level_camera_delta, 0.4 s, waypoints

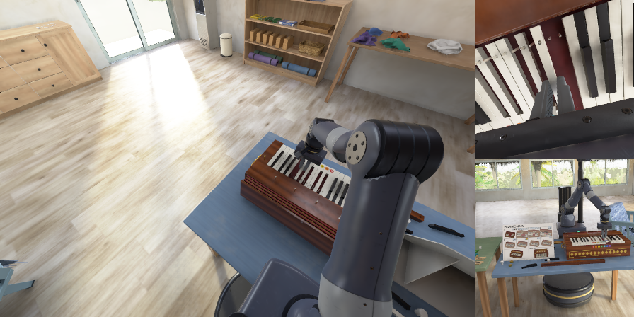R 295 625 457, 1 100 0, -79 1 61, 10. Base. Camera 775, 0 78 63, 100 0 0

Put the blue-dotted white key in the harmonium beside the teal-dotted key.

R501509501500500500490 B500500500
